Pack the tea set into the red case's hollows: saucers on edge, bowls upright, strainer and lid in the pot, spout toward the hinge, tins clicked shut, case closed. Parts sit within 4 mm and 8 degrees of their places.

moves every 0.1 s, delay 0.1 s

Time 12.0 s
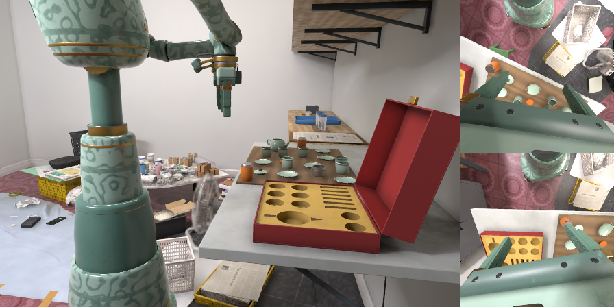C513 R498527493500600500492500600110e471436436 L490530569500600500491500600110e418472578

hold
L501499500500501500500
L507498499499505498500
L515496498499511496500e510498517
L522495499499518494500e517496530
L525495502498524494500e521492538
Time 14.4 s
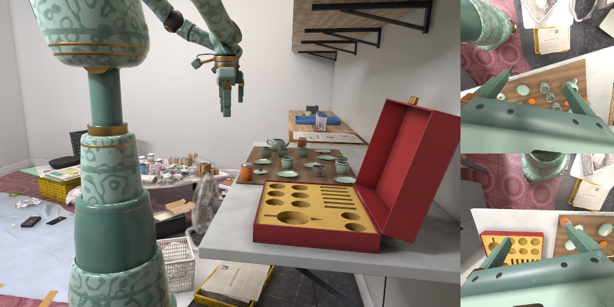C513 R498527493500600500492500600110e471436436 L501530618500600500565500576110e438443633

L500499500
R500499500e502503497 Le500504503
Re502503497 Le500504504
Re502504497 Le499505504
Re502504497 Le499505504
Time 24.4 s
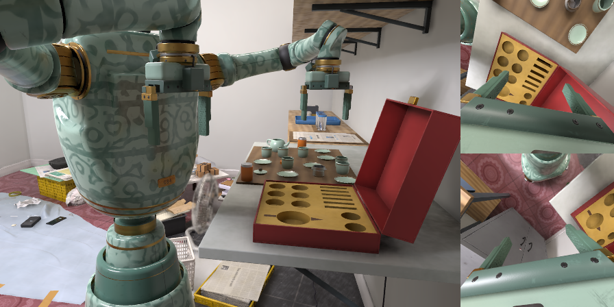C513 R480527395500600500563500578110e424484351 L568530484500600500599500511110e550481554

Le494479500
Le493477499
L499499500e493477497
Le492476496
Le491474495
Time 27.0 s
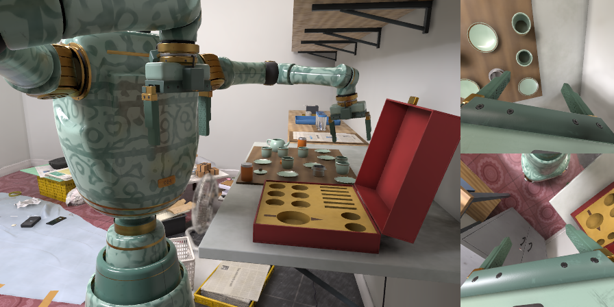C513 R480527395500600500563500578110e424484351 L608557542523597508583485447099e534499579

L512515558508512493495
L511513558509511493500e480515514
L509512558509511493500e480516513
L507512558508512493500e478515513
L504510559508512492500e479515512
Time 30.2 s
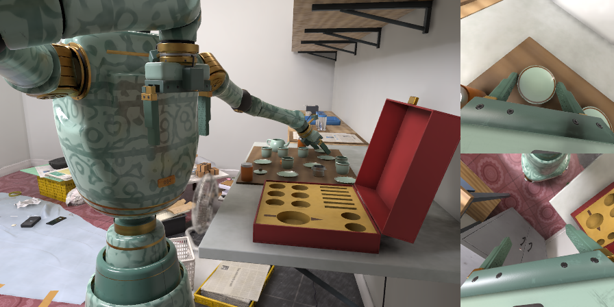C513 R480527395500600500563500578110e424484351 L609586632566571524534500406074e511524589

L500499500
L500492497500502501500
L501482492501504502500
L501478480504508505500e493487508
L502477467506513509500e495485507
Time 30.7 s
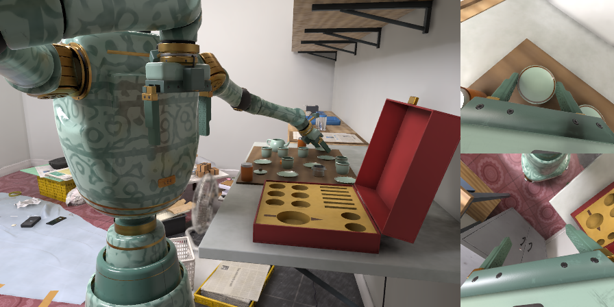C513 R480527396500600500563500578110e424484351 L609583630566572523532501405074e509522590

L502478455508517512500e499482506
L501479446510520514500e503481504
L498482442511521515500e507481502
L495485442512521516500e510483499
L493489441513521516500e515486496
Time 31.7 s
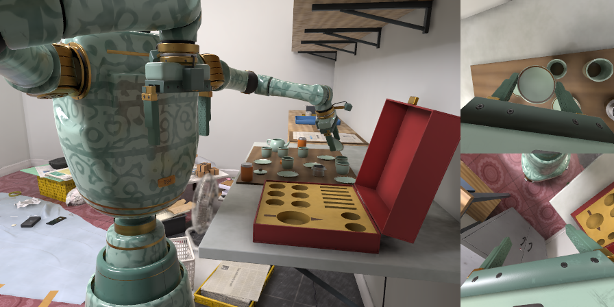C513 R480527395500600500563500578110e424484351 L604567570535591521450537422074e521504588

L480497443512519513500
L480497444513519513500
L480497444513519513500
L480497443513519513500
L480497444514518514500
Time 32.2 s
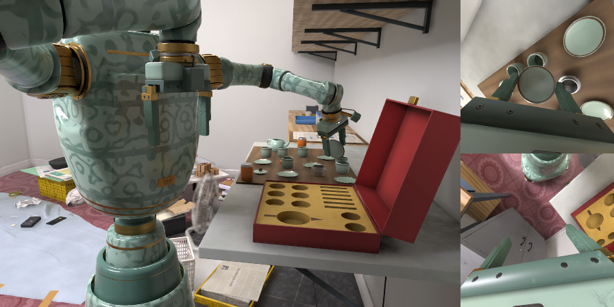C513 R480527395500600500563500578110e424484351 L594565539522592533418535455074e539498574

L480496444514518514500e537486449
L482496444514517513500e535485440
L485496444515516513500e531486431
L487497444516515512500
L487499444515514511500
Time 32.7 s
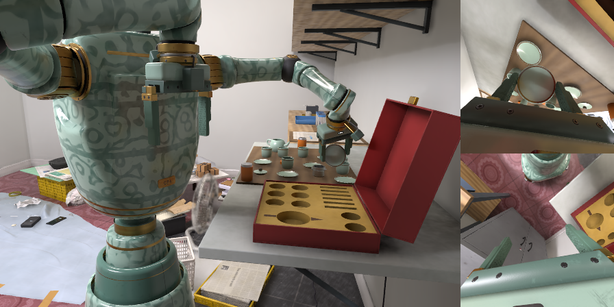C513 R480527395500600500563500578110e424484351 L585564508512584552402519492074e557491540

L487503446514513510500
L488505449513512509500
L490507461510509507500
L492507475507506504500
L495504488503503502500
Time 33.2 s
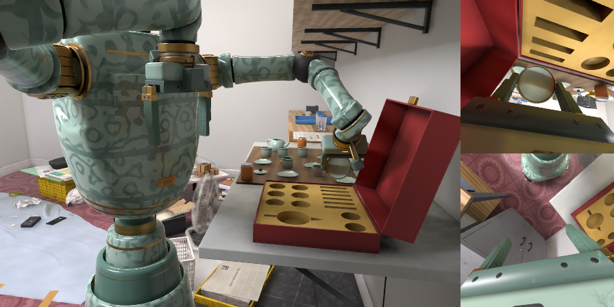C513 R480527395500600500563500578110e424484351 L579566483512572569401501516074e558494506

hold
hold
hold
hold
hold
hold
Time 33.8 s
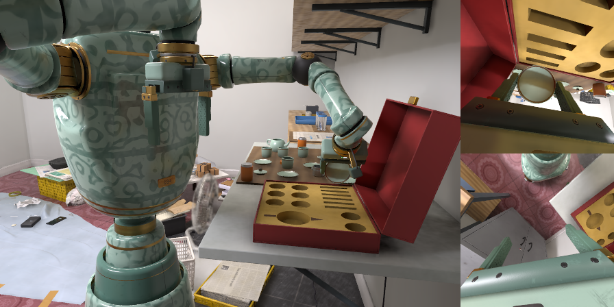C513 R480527395500600500563500578110e424484351 L579567481512571570402500517074e558494505

hold
L500500501
hold
L499499501
hold
L498501503
L497505508501501500500
L496509509
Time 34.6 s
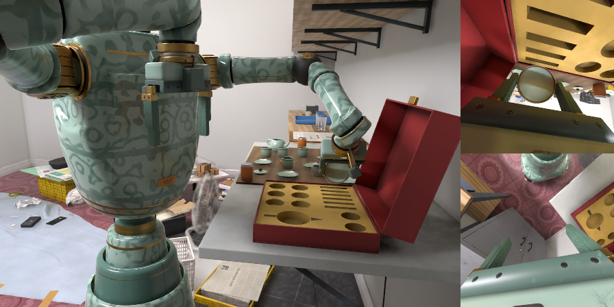C513 R480527395500600500563500578110e424484351 L578568482513570570402500518074e558495507

L497513504
L499516500
L499517498
L500514498
L499510499
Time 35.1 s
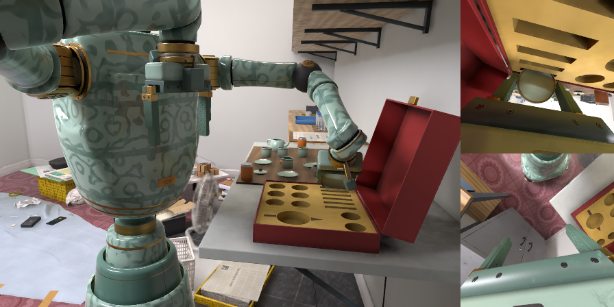C513 R480527395500600500563500578110e424484351 L577576483512570570402499518074e558501506

L499506500
hold
hold
L500499500500500500510
L500499500500500500509
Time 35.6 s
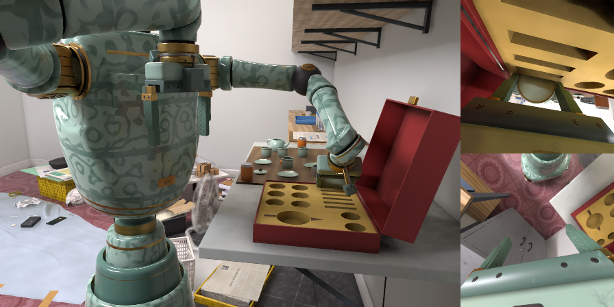C513 R480527395500600500563500578110e424484351 L577578483513570570402500518084e558502505

hold
L500500501
L500498501
L500488501
L500478500
L499474501
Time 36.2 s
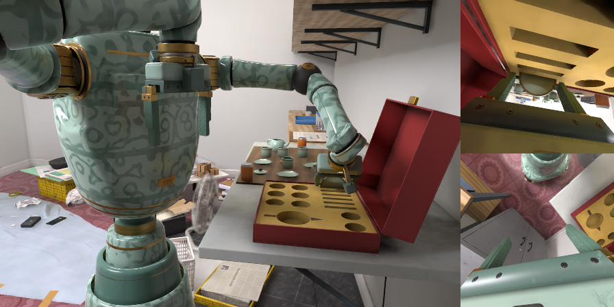C513 R480527395500600500563500578110e424484351 L577575483513570570402500518083e558499506

L500474503500499499500
L502480511497496497500
L504487522494493495500
L507492535490489493500
L509495545486486490500e499492563
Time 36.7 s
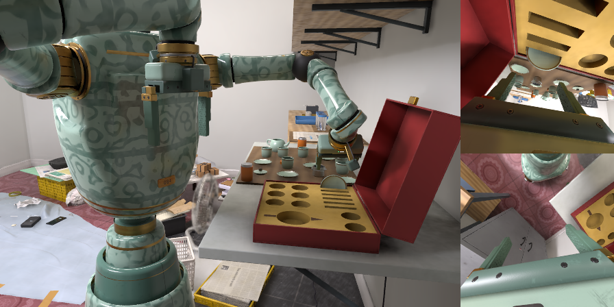C513 R480527395500600500563500578110e424484351 L578565488512573567401505513083e559492515

L510497552484484488500
L510499554483483488500
L511501553483482487500
L512502552484482487505
L513502551484482487500
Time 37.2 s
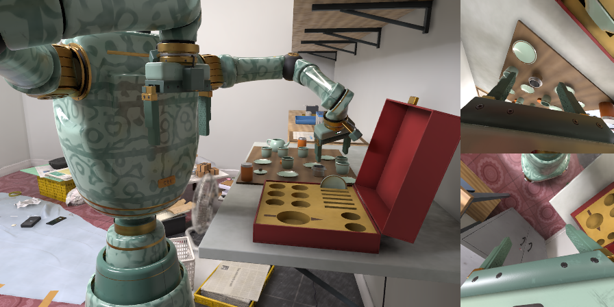C513 R480527395500600500563500578110e424484351 L584564518514589544407527474083e548494561

L514502551484482487500
L515503551484481486500
L515504551485481486506
L516504550485482486500
L516504549484482486500e459517526
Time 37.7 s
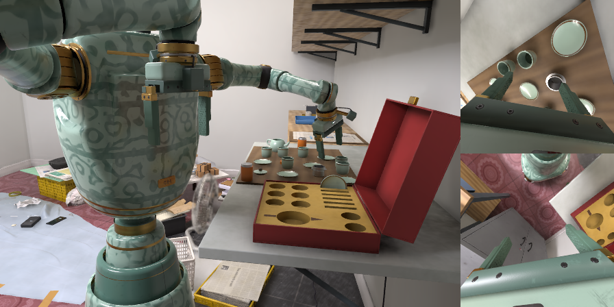C513 R480527395500600500563500578110e424484351 L592566546526594523433535435094e525503586

L516504549484482486500e460521521
L515505549484482485500e461521517
L513507549485482484500e465521512
L512508548485482484500e468522508
L512510548485482484500e473523504
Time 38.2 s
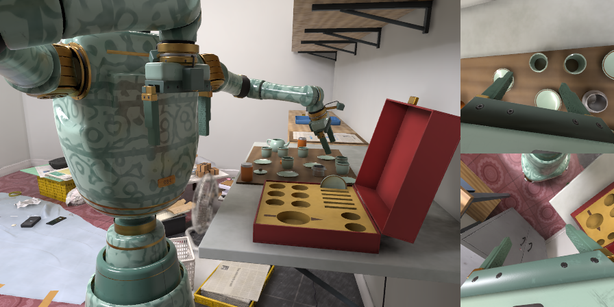C513 R480527396500600500563500578110e424484351 L599569570544589509465526410094e508512593

L510513548485482485500e476523501
L508515545486483485500e480525498
L507516540489485486500e485525495
L505513530492488489500
L503509518494492493500
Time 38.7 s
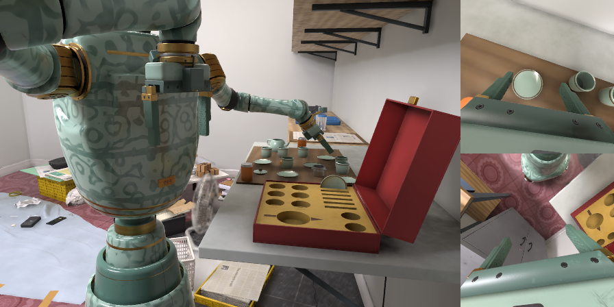C513 R480527396500600500563500578110e424484351 L604577597567574506504504400094e495526593

L502504509497496496500
hold
hold
hold
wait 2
L500499499
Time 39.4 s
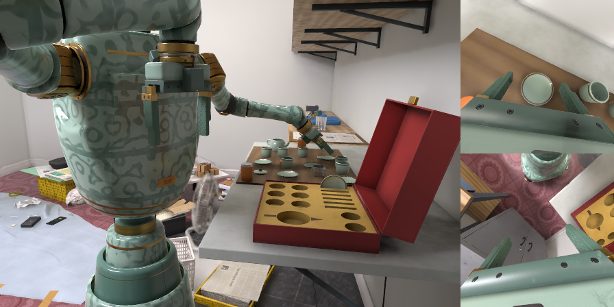C513 R480527395500600500563500578110e424484351 L605578600570571507509500400094e495528592

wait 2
L500500500
hold
L500501500
L499505497
L498510495
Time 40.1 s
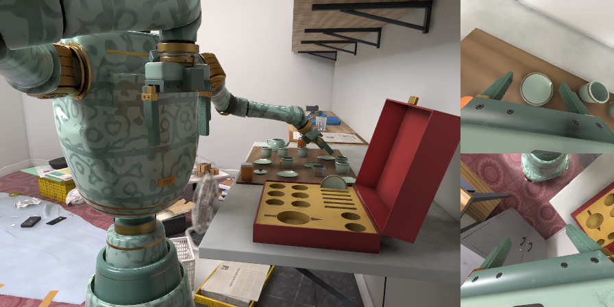C513 R480527395500600500563500578110e424484351 L605579600570571507509500400094e495528592

L499514497e500509496
L500514499
L499512500
L499508500500500500469
L499504500
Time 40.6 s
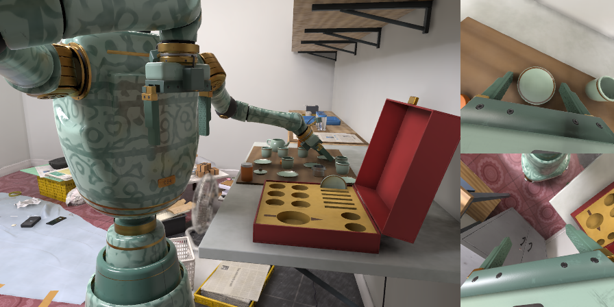C513 R480527395500600500563500578110e424484351 L605586599570571507509500400083e495531590

hold
hold
L500499499
L500490496501501501500
L500478492502503502500e500490505
L499470478505508505500e502485506
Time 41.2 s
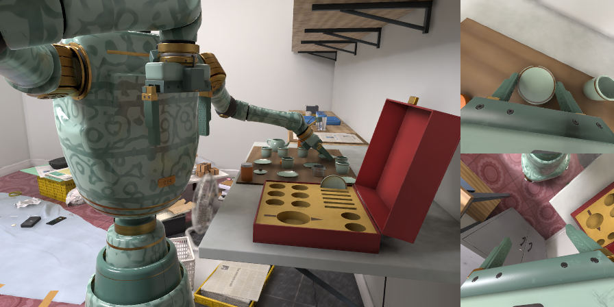C513 R480527396500600500563500578110e424484351 L605582597569572506507502400074e495529592

L498468463508513508500e508478507
L496472452511517511500e516473506
L494480445513519513500e523472503
L492486442514519514500e530474498
L489490441514520515500e534476494
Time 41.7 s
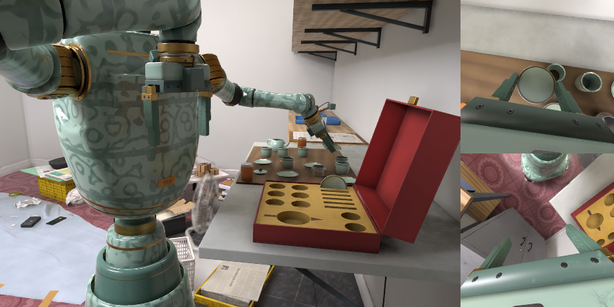C513 R480527395500600500563500578110e424484351 L602569571555584504475521406074e504516594

L487492441514520515500e538475490
L485493441515520515500e541477485
L484493442515520514500
L482494443514519513500
L481493443514519513500
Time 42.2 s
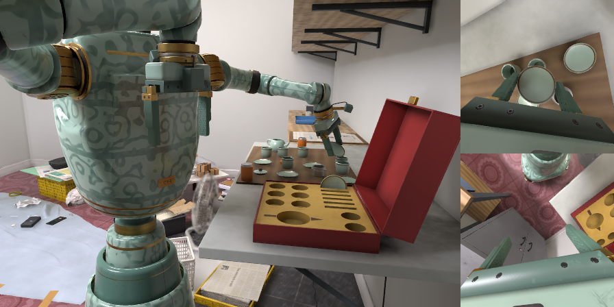C513 R480527395500600500563500578110e424484351 L595565540534593512436532430074e526503585

L481493443515520513500
L483492443515520513500
L485491444516518513500e544473444
L487489444516517513500
L490486444516516512500
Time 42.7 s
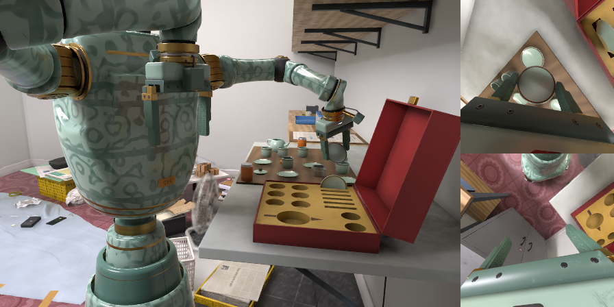C513 R480527395500600500563500578110e424484351 L587561509518594531410528467074e551490557

L489489444516514512500
L488492446516514511500
L486497451516515511500
L484504458517515510500
L485514469517514508500e498517441
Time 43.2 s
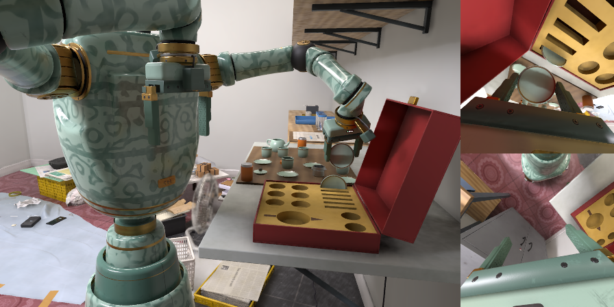C513 R480527395500600500563500578110e424484351 L581558483510584553401513497074e558484523

L487521481516513507500
L491522491512510506500
L495517497508506504500
L498509500504503501500
hold
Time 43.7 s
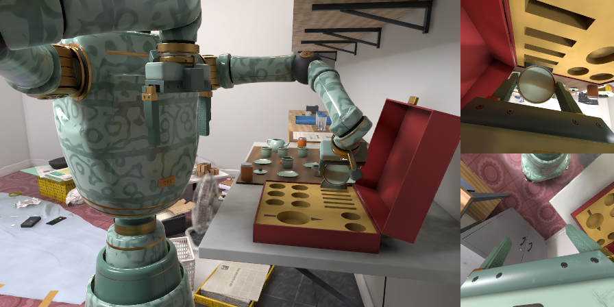C513 R480527395500600500563500578110e424484351 L576568475512571570402500517074e557494500

L500500500
L500500500500500500500
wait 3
L499499501
hold
L499499501
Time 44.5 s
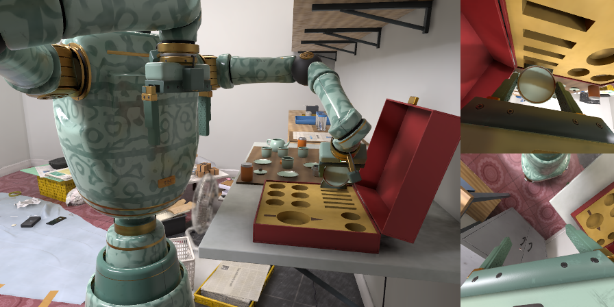C513 R480527395500600500563500578110e424484351 L576568475513571570402500518074e557494500

hold
hold
L500503501501500500500
L501507501
L501511501
L500513500500501500500
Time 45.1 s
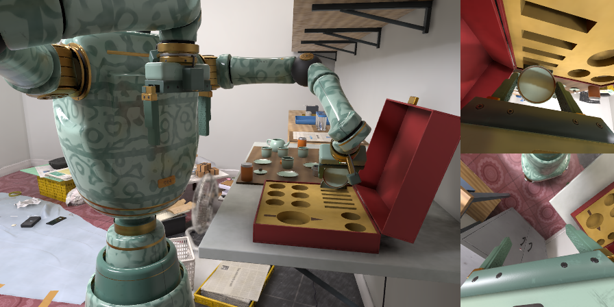C513 R480527395500600500563500578110e424484351 L576570476512570570402500518074e557497499

L499514499
L499515499
L499512499
L499508500
L499504500
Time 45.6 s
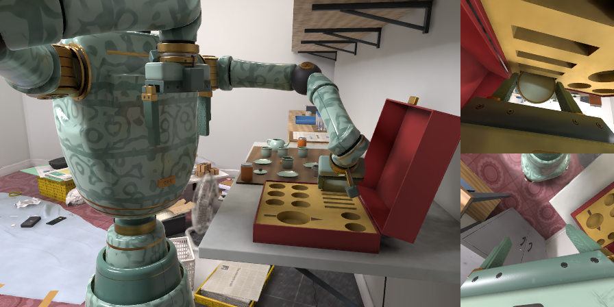C513 R480527395500600500563500578110e424484351 L576578475513570570402500518074e556502498

hold
hold
hold
L500500500500500500510
L500500500500500500509
hold
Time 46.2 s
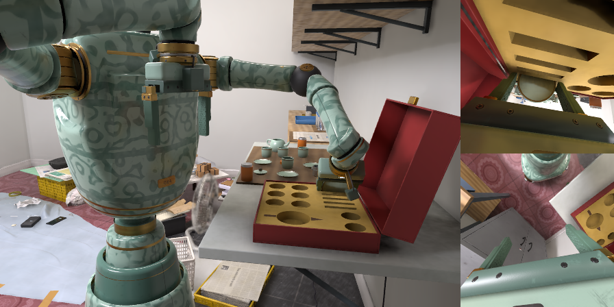C513 R480527395500600500563500578110e424484351 L576578475513570571402500518084e556502497

hold
L500498501
L500488501
L500478501
L499473501
L499473504500499500500
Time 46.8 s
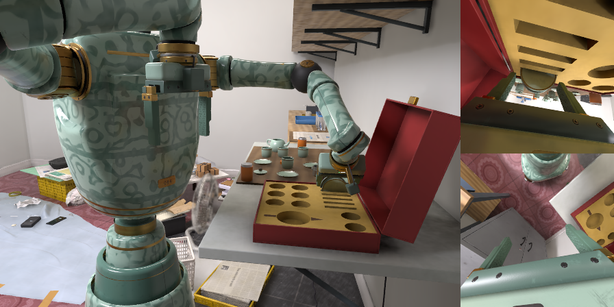C513 R480527395500600500563500578110e424484351 L576572475513570570402500519083e557497499

L500479514500495501500
L500487526500492502500
L499495542500488502500
L497501553500484503500
L494505559500483504500
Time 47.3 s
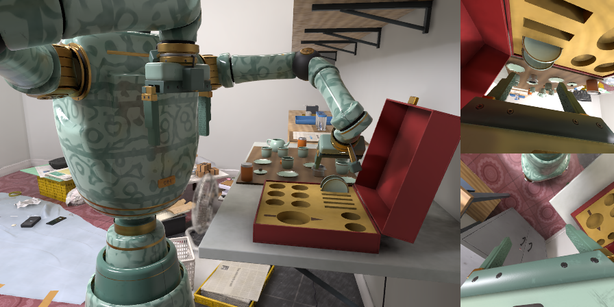C513 R480527395500600500563500578110e424484351 L576564490501571571400498504083e559490515

L491507559500484504504
L487508559500484503500e496507556
L486507558500483502507e492508556
L492507557501479501500e489508550
L500508554501476499500e487512544
